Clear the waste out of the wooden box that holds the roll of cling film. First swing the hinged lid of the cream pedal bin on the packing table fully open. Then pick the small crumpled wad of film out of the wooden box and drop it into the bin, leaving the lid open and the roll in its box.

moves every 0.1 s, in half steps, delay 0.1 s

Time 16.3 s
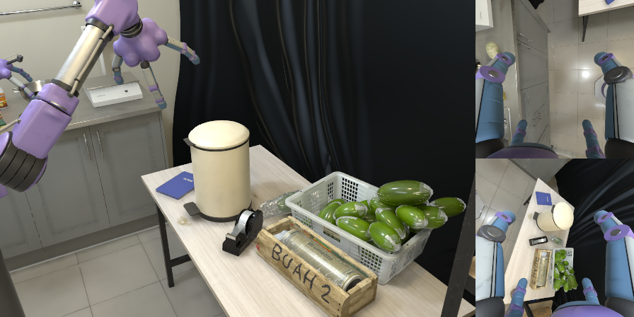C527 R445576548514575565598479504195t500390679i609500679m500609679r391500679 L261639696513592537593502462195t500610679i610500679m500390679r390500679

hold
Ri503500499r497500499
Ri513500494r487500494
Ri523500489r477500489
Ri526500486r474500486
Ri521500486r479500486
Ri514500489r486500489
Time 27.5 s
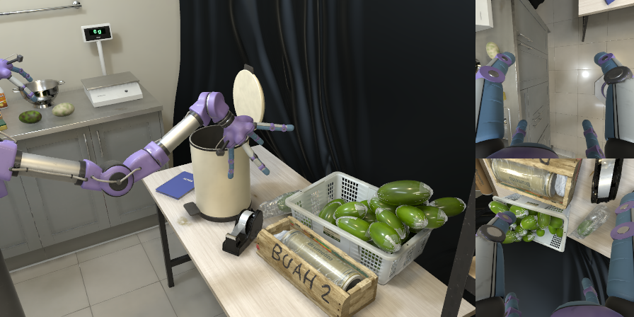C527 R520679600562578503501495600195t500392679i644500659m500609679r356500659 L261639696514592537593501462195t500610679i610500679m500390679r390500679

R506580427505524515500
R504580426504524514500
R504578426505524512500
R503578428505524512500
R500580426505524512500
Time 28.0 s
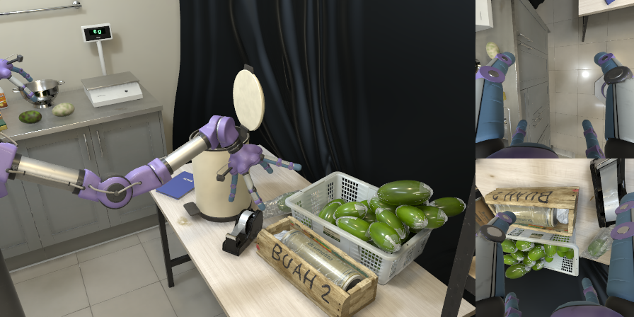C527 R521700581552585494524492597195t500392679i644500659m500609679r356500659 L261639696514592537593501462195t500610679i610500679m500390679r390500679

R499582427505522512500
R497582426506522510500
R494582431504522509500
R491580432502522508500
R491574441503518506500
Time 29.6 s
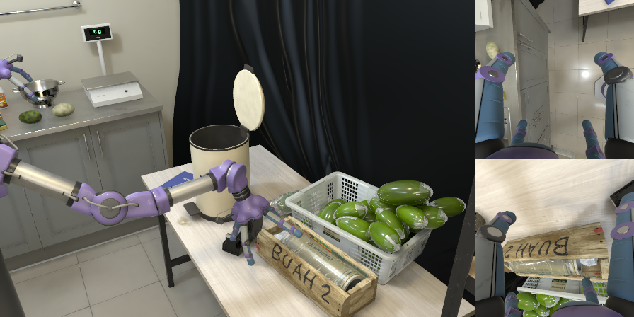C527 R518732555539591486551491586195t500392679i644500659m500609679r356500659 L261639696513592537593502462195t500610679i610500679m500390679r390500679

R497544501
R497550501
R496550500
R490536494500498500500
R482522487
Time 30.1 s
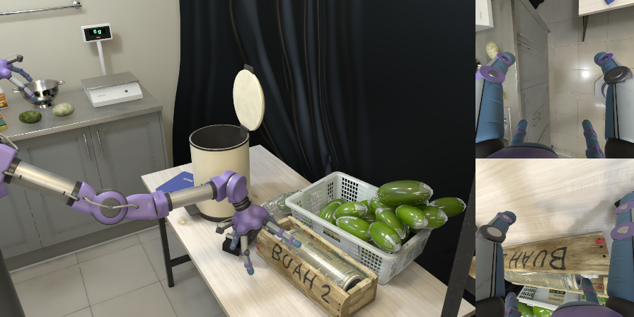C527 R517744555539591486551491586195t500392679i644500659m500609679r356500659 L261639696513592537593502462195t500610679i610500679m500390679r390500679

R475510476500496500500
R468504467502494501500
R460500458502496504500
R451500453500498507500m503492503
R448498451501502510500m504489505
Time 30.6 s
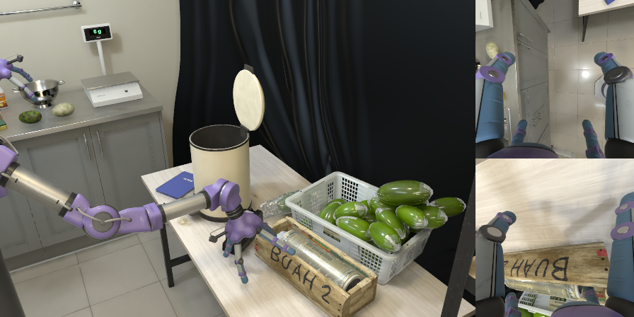C527 R509745547538592488549491587195t500392679i644500659m498617675r356500659 L261639696514592537593501462195t500610679i610500679m500390679r390500679

R449498449502506513500m504488505
R451498445502506513500m503486505
R452500444502506513500m502485505
R455500443502506513500m501485505
R460498446502508513500m501486505
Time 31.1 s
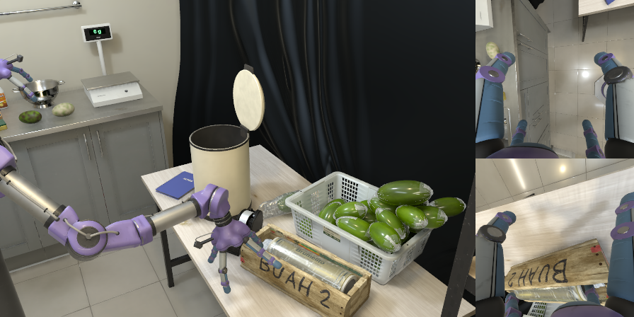C527 R496744535530595489554493584195t500391679i644500659m501613677r356500659 L261639696514592537593501462195t500610679i610500679m500390679r390500679

R474496461501506510500m500486505
R491492481500504507500m500486505
R507480504m499489504
R521466524500502504500
R525458540501506503500m498495502
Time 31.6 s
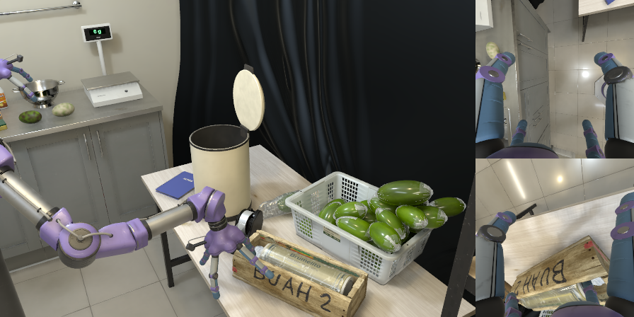C527 R493741530524596489557495582189t500392679i644500659m501601682r356500659 L261639696513592537593502462195t500610679i610500679m500390679r390500679

R523458548501512503500m499506498
R514470550503522506500m499509497
R506486552505532508500m500509497
R503496550507534509500
R500498547505532508500
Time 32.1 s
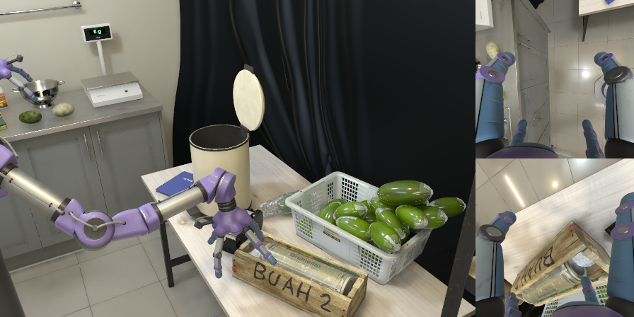C527 R496734543517598489571496570195t500392679i644500659m500607680r356500659 L261639696513592537593502462195t500610679i610500679m500390679r390500679

R500498535503524506500
R499500525502516504500
R500498512
hold
R500500500500500500500
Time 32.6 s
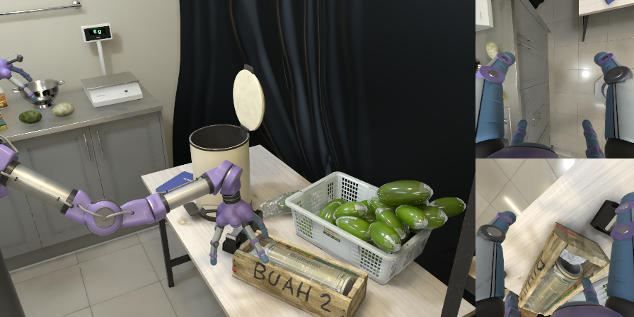C527 R496733550511599489582497557195t500391679i644500659m500608679r356500659 L261639696513592537593502462195t500610679i610500679m500390679r390500679

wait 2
R503514502500498500500
R509528505500496500500
R511540509498494499500
R510546511499492497500
R506548506
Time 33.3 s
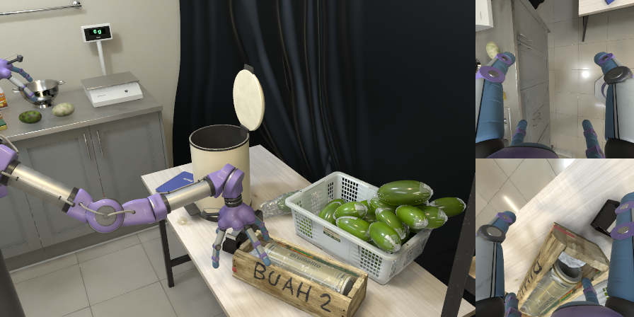C527 R498740551511599489580498560195t500391679i644500659m500608679r356500659 L261639696513592537593502462195t500610679i610500679m500390679r390500679

R503546502
R500546500
R500544500
R500544500
R500544500
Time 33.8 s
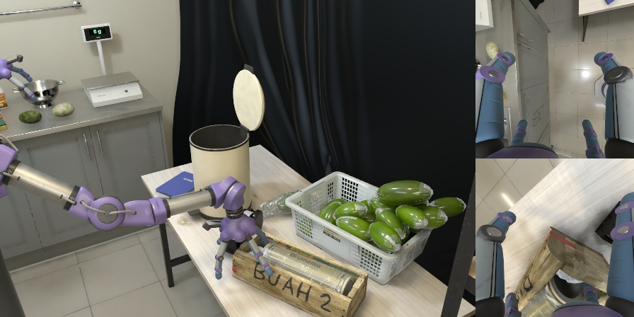C527 R499752552512599489579497561195t500391679i644500659m500610679r356500659 L261639696513592537593502462195t500610679i610500679m500390679r390500679

R498540499
R498532499m500497501r498500498
R497522501m500496501
Rm501495502r501502501
R497508501m501494502
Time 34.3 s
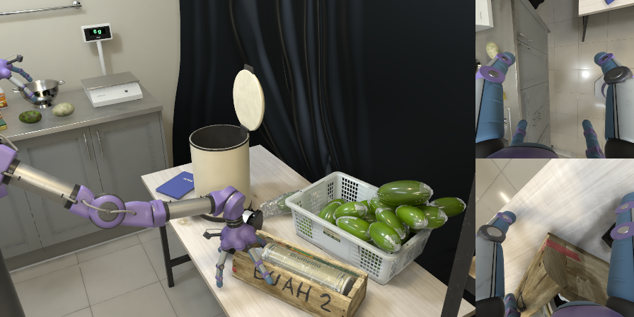C527 R499759552514598489580495560195t500391679i644500659m499612677r354498658 L261639696513592537593502462195t500610679i610500679m500390679r390500679

R497506501m501493502
Rr502503501
R496504500t500511499i502500498m500485501r500502500
Rm500485501
R493504500t500510500m500486501
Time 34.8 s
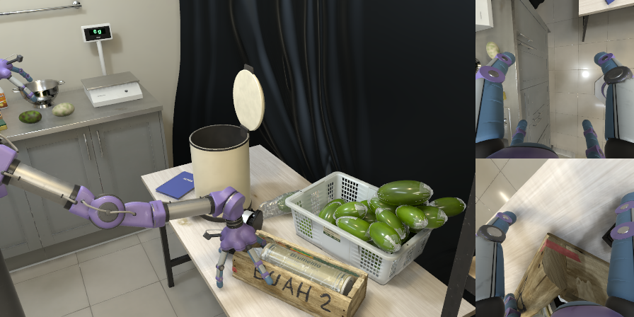C527 R499759551514598489580495560185t500398679i644500660m500604678r354499658 L261639696513592537593502462195t500610679i610500679m500390679r390500679

Rt500506500m501486501
Rt500506500m501486501
R497502501t500505500m501498501
R497498501t500506500
R498494499t500506500
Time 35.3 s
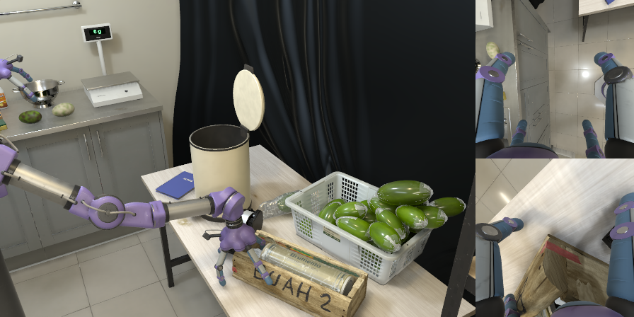C527 R498760551513599489580496560167t500409679i643500660m500596678r353499657 L261639696513592537593502462195t500610679i610500679m500390679r390500679

R498488499498498503500t500507500
R498486499496498502500t500507500m500498501
R500484500496498500500t500506500
R502484501494500499500
R503484502494500499500t500502500m500498501
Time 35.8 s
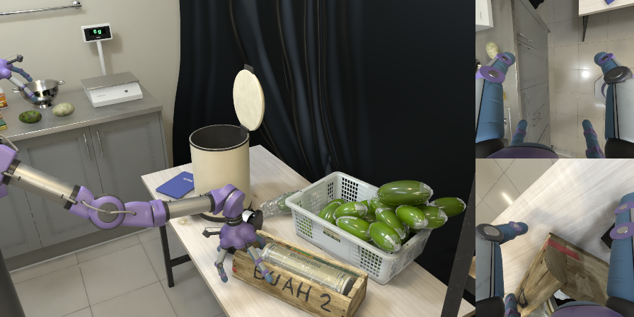C527 R498756551513598487579498561159t500420679i643500660m500599678r355500658 L261639696513592537593502462195t500610679i610500679m500390679r390500679

R505484503497498498500t500502500m500499500
R504482500497496498500t500503500
R504482500494496499500t500496500m500499500
R506484501494496499500t500494500i501500499m500493501r501500501
R505484503497496498500t500496500i503500497m500494501r499500499
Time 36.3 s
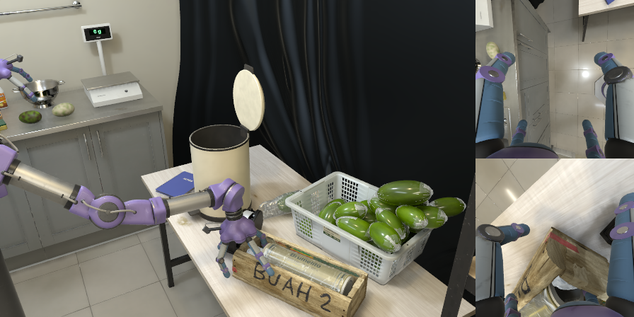C527 R499752552515597483578499563159t500420679i643500660m500599678r355500658 L261639696513592537593502462195t500610679i610500679m500390679r390500679

R504484500497496498500t500506500i503500497m500487500r499500499
R504484500497496498500m500488500
R505484503495496497500m500488500
R505484503494496499500m500487500
R505486503496496500500t500501500m500487500
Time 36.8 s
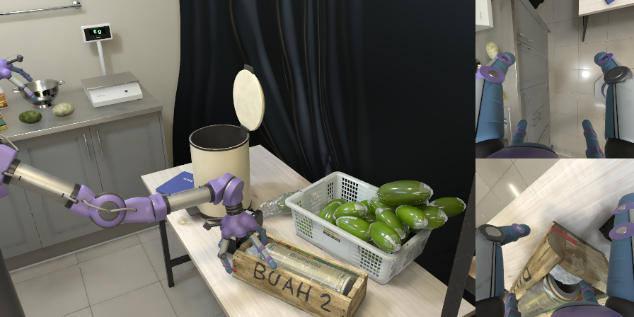C527 R501747552518596480575500566142t500424679i642500661m500586679r355500659 L261639696513592537593502462195t500610679i610500679m500390679r390500679

R504486500497496498500t500503500m500487500
R504486500495498497500t500505500m500487501
R504486500495498497500t500506500m500487500
R505486503497496498500t500510500m500488500
R504486500497496498500t500511500m500488500
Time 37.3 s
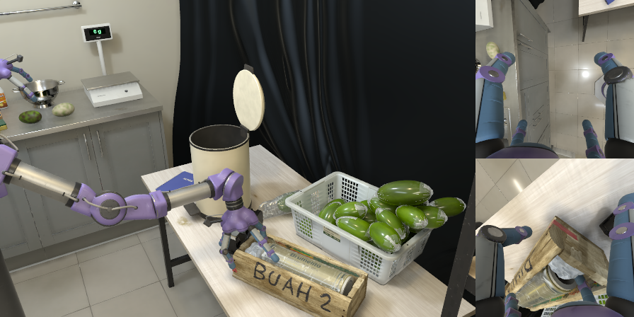C527 R502744553520595477573501568122t500430679i642500661m500572679r356500659 L261639696513592537593502462195t500610679i610500679m500390679r390500679

R504486500494496499500t500512500m500488500
R503486502493496500500t500512500m500488500
R503488502495496501500t500512500m500488500
R503488499494496503500t500512500m501487500
R502488501494496503500t500512500m501487499
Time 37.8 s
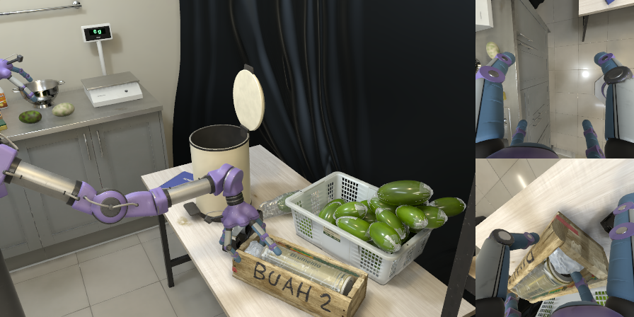C527 R504740553521594473570505571092t500449679i642500661m499562680r356500659 L261639696513592537593502462195t500610679i610500679m500390679r390500679

R503488502494494503500t500513500m501500499
R504490500494492503500t500502499m500495498
R506492501494492503500t500501499i501500499m500490498r501500501
R506496501495492501500t500504500i504500497m500487499r498500498
R506498501496492500500t500504501m500488500r498500498
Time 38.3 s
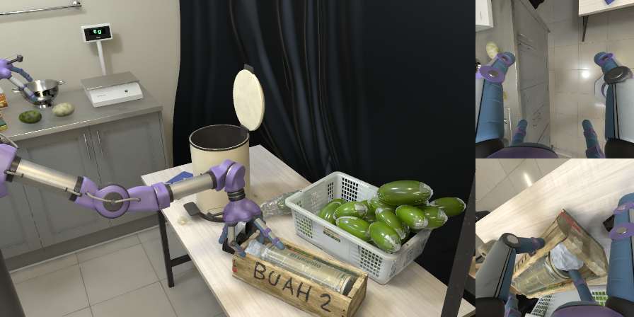C527 R505737553520593469566510575076t500460678i642500662m499555679r356500659 L261639696513592537593502462195t500610679i610500679m500390679r390500679

R504500500498492499500t500504500m501488500
R504500500499492497500t500502500m501487500
R504500500499492497500m501486499
R504500500501492498500t500503499i499500500m501495498r498500498
R504502500501492498500t500506499i495500504m501494497r501500501
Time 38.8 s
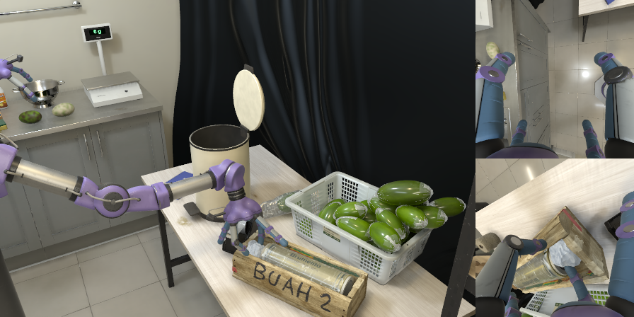C527 R507737554524592470560510579058t500465679i646500658m499543680r356500660 L261639696513592537593502462195t500610679i610500679m500390679r390500679

R505502499501494498500t500502499i499500501m501493497r498500498
R506502501500494500500t500501499i497500503m501491498r501500500
R505500503i494500505r502500502
R503500506i492500506r502500502
R501500505499500502500i493500505r501500500
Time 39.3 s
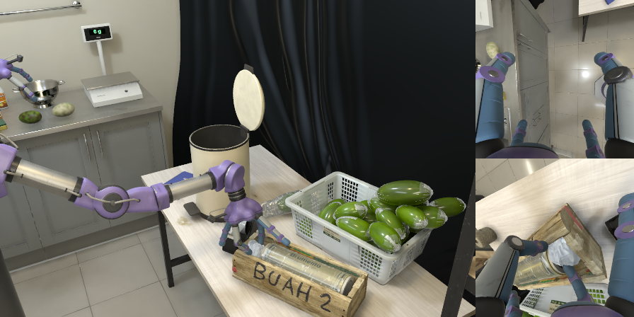C527 R508737555526592472556509582050t500469677i640500663m499538678r361500664 L261639696513592537593502462195t500610679i610500679m500390679r390500679

R502502504i494500504
R503500502497500501500r501500501
R502500501r506500504
Rr506500504
Ri499500501r502500501
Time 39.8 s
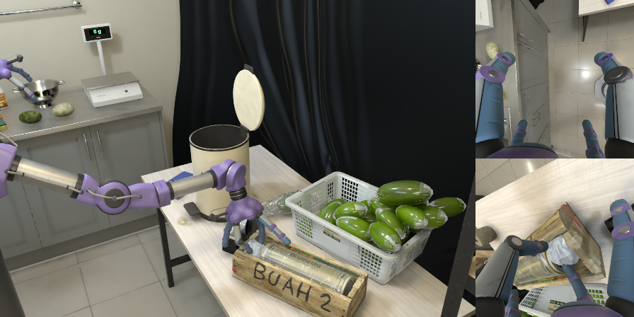C527 R509737555525592470556511582048t500469677i633500668m500537678r365500667 L261639696513592537593502462195t500610679i610500679m500390679r390500679

Rr501500501
Rr501500501
R500500500503500499500t500501502i514500489m500497501r488500490
R498498499508502495500m500490501
R498496496515502490500t500502501
R499496495521502489500t500504500m501493499
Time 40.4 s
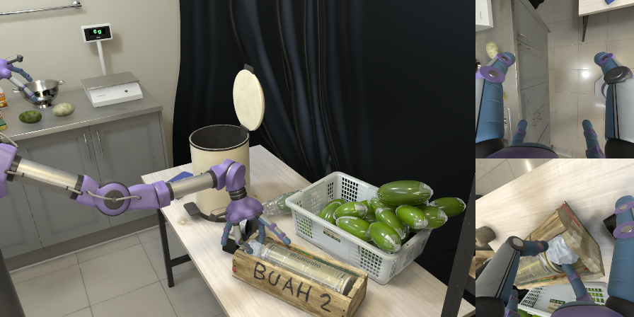C527 R508737556527592474557506582044t500470679i644500659m499534680r357500659 L261639696513592537593502462195t500610679i610500679m500390679r390500679

R499494495522502487500t500502499i501500499m501496498r499500499
R498494496522500487500t500504499i496500504m501493497r503500503
R495496497522500487500t500501499i500500501m500495498r500500501
R496496495521500489500t500502499i495500504m500494498r503500503
R496496495521502489500i496500503r507500506
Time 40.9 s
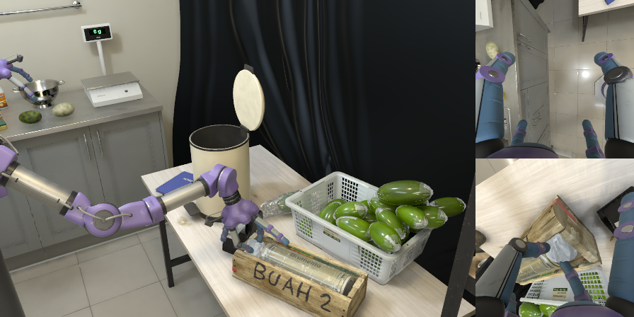C527 R508735555538592491557484580034t500474678i645500659m500528678r355500658 L261639696514592537593501462195t500610679i610500679m500390679r390500679

R498496496522502487500t500501500i497500503
R496496495522500487500i501500500r507500505
R497496494522500487500
R497496494521500489500r504500503
R498496499514500492500i499500500r504500502
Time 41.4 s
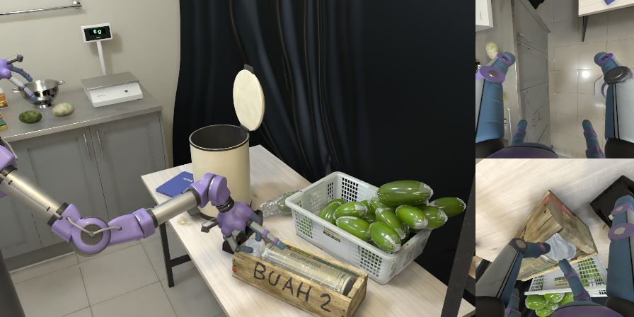C527 R508734554548587507555464575030t500475678i638500664m500524677r365500666 L261639696514592537593501462195t500610679i610500679m500390679r390500679

R499494502t500501500r503500502
R501494503t500499500i508500493m500501500r489500491
R502494501t500498501m500503502r488500491
R503490502r490500492
R502488504i508500493r495500496
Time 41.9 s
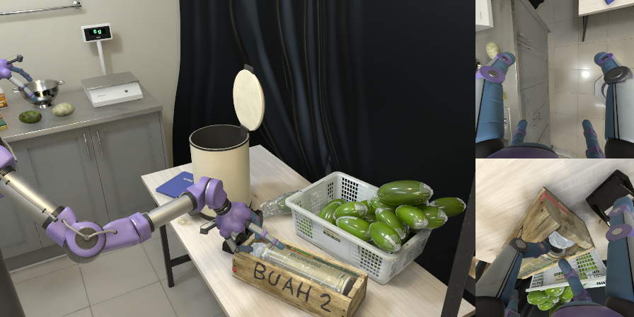C527 R508733555550586510554459573032t500474678i640500663m500526678r358500660 L261639696513592537593502462195t500610679i610500679m500390679r390500679

R502484504i505500496
R502484504i504500496
R504486505i501500499
R503490502
R502494501
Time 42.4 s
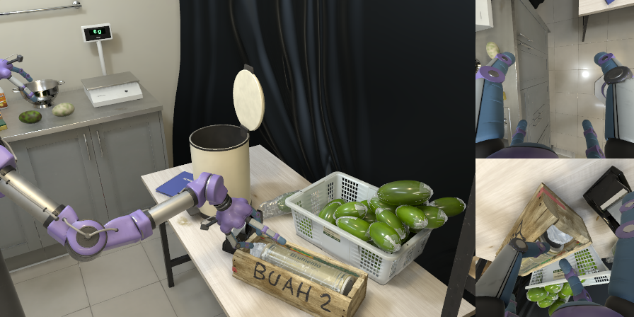C527 R508729556550586510554459573034t500473679i646500658m500527679r354500657 L261639696513592537593502462195t500610679i610500679m500390679r390500679

hold
hold
hold
R498500499499500502500t500488500m500512500
R497498498498502503500t500478500m500524500
R495496497499504506500t500469500m500534500
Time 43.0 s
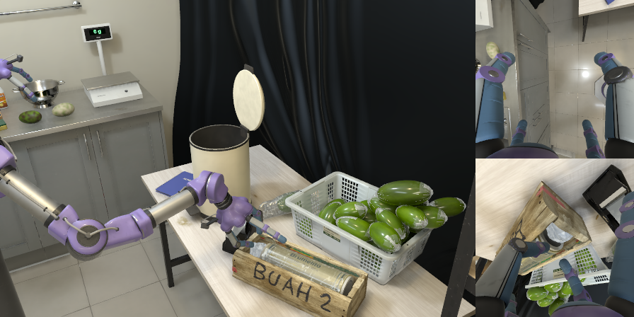C527 R508728556550586510555460574046t500466679i646500658m500532679r354500657 L261639696513592537593502462195t500610679i610500679m500390679r390500679

R492494498497504510500t500467501m500538500
R492494498493506512500t500462500m500539500
R490496497492506514500t500462500m500539500
R489496496493508517500t500463499m500532500
R488498493493508517500t500479500m500524499
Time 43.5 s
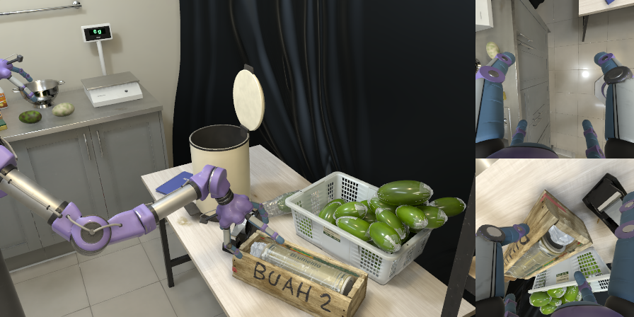C527 R506727555541591503562469572163t500408680i646500658m500591680r354500657 L261639696513592537593502462195t500610679i610500679m500390679r390500679

R487502495492510518500t500490500
R485506494490510517500t500496499
R487510495490510517500t500497499
R487514495492508518500
R487516495492508518500t500501500
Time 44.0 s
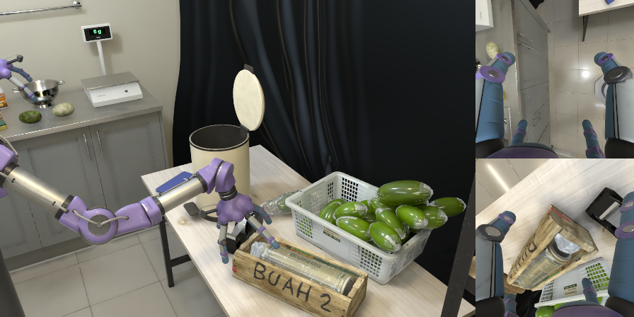C527 R502729553526596494571485568195t500390679i646500658m500609679r354500657 L261639696513592537593502462195t500610679i610500679m500390679r390500679

R490516494491508515500t500501500
R491516495493506512500
R493514496494506510500
R495510497496504507500
R496506500498502503500
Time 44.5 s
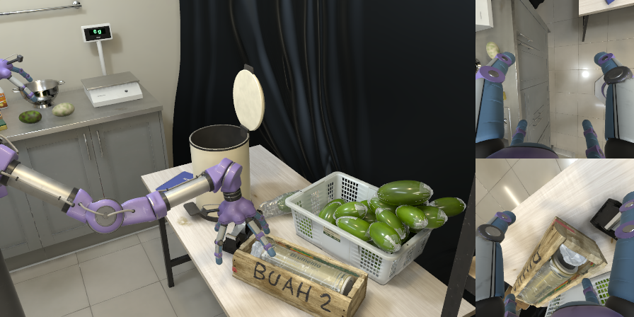C527 R499733551513598486577498564195t500391679i646500658m500609679r354500657 L261639696513592537593502462195t500610679i610500679m500390679r390500679

hold
R498500499499500502500
R500500500
hold
hold
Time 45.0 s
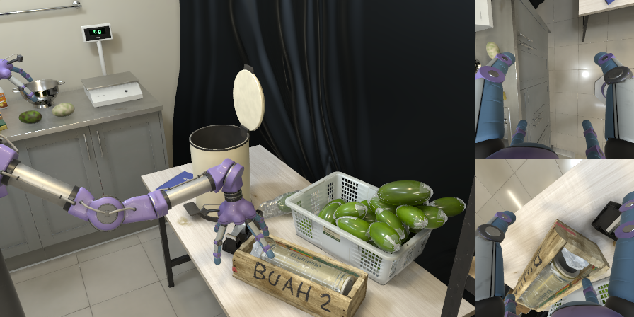C527 R498733551512598485577500564195t500391679i646500658m500609679r354500657 L261639696513592537593502462195t500610679i610500679m500390679r390500679

R501520505
R503536511
R503542511
R500532504
R491518492
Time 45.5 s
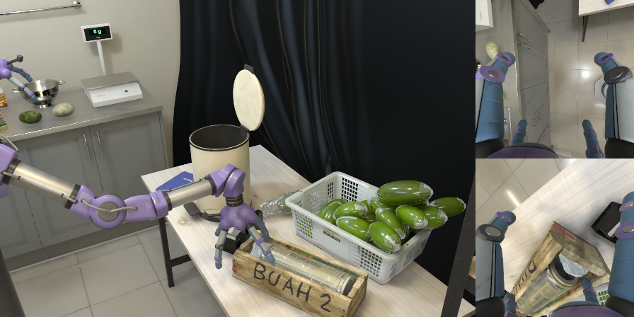C527 R499741553512598485577500564195t500391679i646500658m499608679r354500657 L261639696513592537593502462195t500610679i610500679m500390679r390500679

R483506481
R482496475
R480494474
R479494473
R480494472
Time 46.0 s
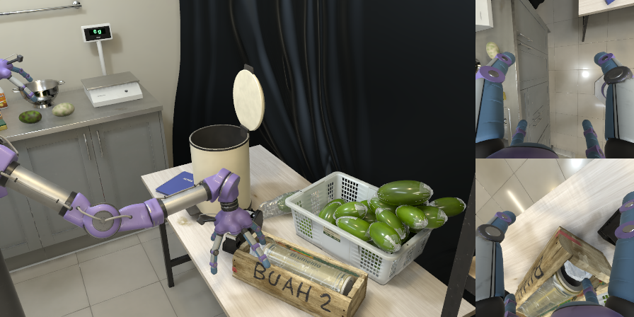C527 R494741547513598485577500564195t500391679i646500658m499609679r354500657 L261639696513592537593502462195t500610679i610500679m500390679r390500679

R480494472
R480492472m501499499
R480492472
R481492473
R483490474
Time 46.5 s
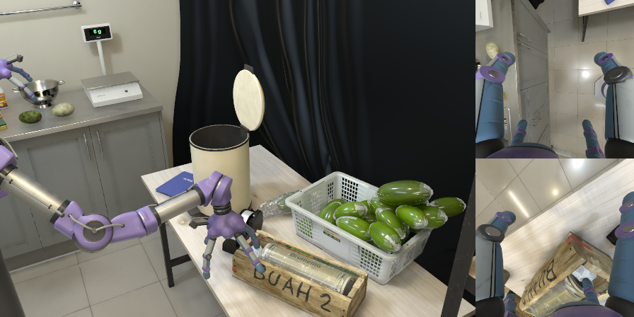C527 R488738539513598485577500564195t500391679i646500658m500608678r354500657 L261639696514592537593501462195t500610679i610500679m500390679r390500679

R484488479
R499482495m500501500
R514478515
R531480537m500501501
R544488552
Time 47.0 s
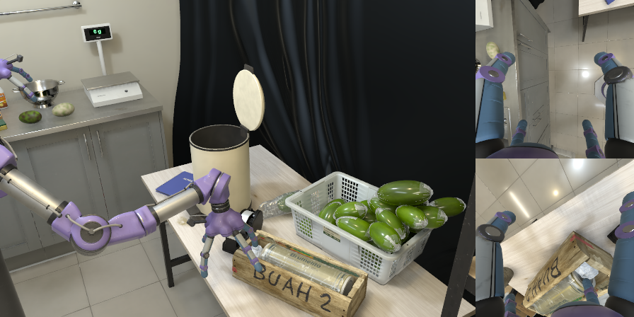C527 R490734540512598486577500564195t500391679i646500658m500609678r354500657 L261639696513592537593502462195t500610679i610500679m500390679r390500679

R542498555503502499500
R531504546505504499500
R520506528505506499500
R511506516504504498500
R506504506
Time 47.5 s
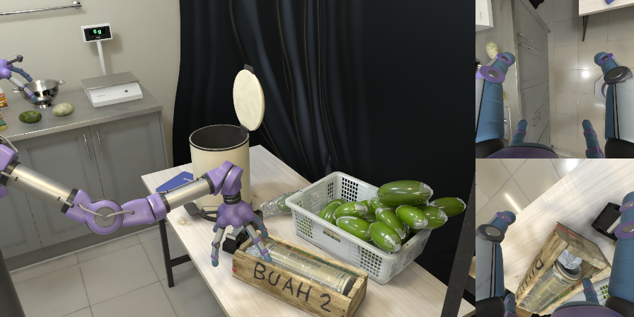C527 R497734550511599489579498561195t500391679i646500658m500609679r354500657 L261639696513592537593502462195t500610679i610500679m500390679r390500679

hold
hold
hold
hold
R502514504
R506528506
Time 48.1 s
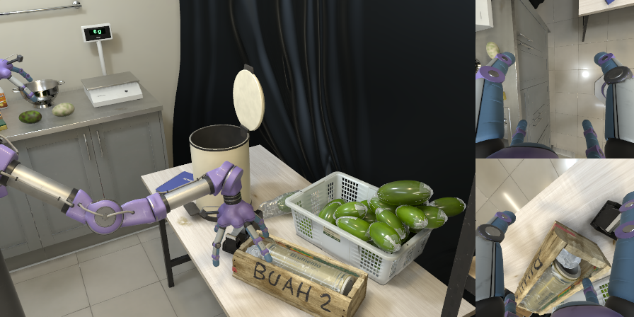C527 R498735550512599489579497562195t500391679i646500658m500609679r354500657 L261639696513592537593502462195t500610679i610500679m500390679r390500679

R505540508
R503544506
R502544504
R501544503
R500542500
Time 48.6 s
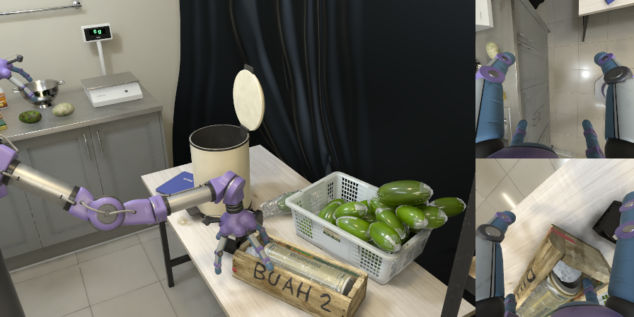C527 R498747552512599489579498562195t500391679i646500658m500609679r354500657 L261639696513592537593502462195t500610679i610500679m500390679r390500679

R500542500
R500544500
R500542500
R502536501
R500528500
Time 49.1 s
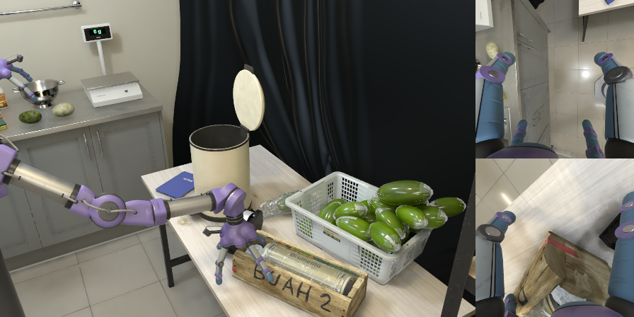C527 R499758552512599489579497561195t500391679i646500658m500609679r354500657 L261639696513592537593502462195t500610679i610500679m500390679r390500679

R499518502
hold
hold
R499500502r503502503
hold
Rt500513500m500489500r503501503
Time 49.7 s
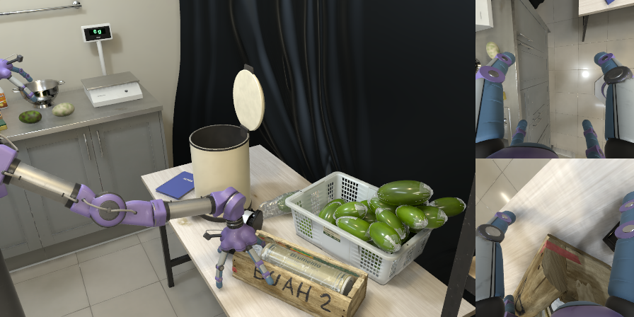C527 R499760551513599489579497561195t500391679i646500658m500609679r352499655 L261639696513592537593502462195t500610679i610500679m500390679r390500679

R497502501r502501502
R496502500t500511500m500490499
Rt500506500m500490499
Rt500504500m500489500
Rt500504500m500488500
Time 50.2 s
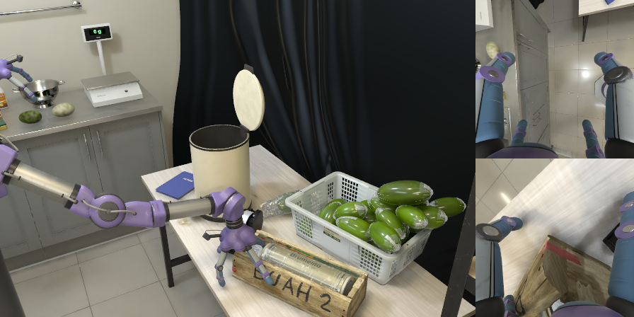C527 R498760551513599489579497561164t500408679i646500658m500592679r352499655 L261639696513592537593502462195t500610679i610500679m500390679r390500679

R498496499t500506500m500487500
R498492499t500507500m500487500
R501488498t500508500m500487500
R501484498497500501500t500508500m500487500
R503484499496500500500t500507500m500488500
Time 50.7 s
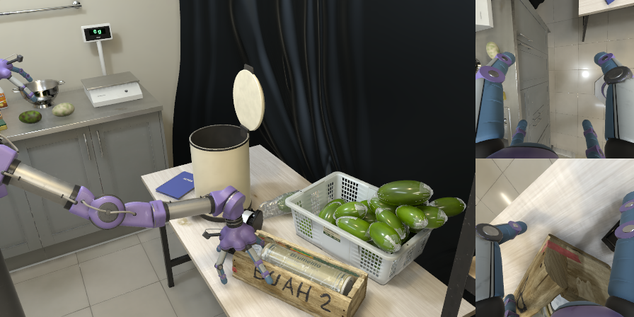C527 R498758551512599489579497561136t500418679i646500658m501574679r353500657 L261639696513592537593502462195t500610679i610500679m500390679r390500679

R503484502494500499500t500508500m499488500
R503484502494498499500t500508500m499488500
R503482502495498497500t500508500m499488500
R503484499497498498500t500511500m499488500
R503484499497496498500t500511500m499488500
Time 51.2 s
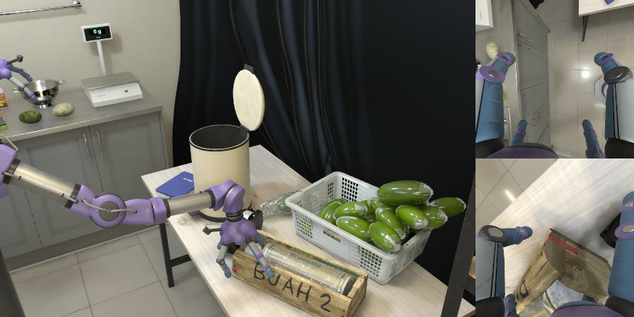C527 R499753552514598484578499562112t500431679i646500658m501563680r353500657 L261639696513592537593502462195t500610679i610500679m500390679r390500679

R504482500497496498500t500512500m499500499
R504482500495496497500t500512500
R506484501495496497500t500512500
R506484501495496497500t500513500m499499500
R506482501497498498500t500513500m499499500
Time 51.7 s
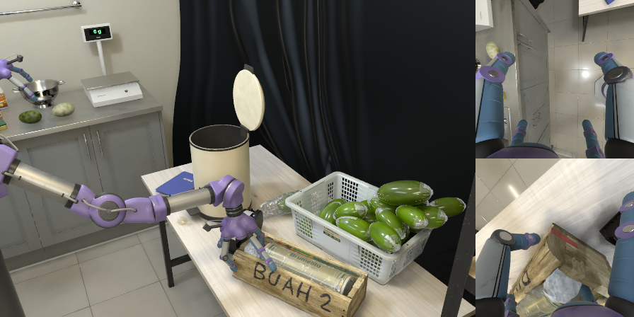C527 R501749552517597481575500566095t500451679i646500658m501567679r353500657 L261639696513592537593502462195t500610679i610500679m500390679r390500679

R505482503497498498500t500513500m499499500
R505484503497496498500t500501499m499495499r501500501
R505484503495496497500t500503498i496500503m499491499r505500504
R505484503495496497500i494500505r506500505
R505484503497496498500i493500506m499492499r507500506
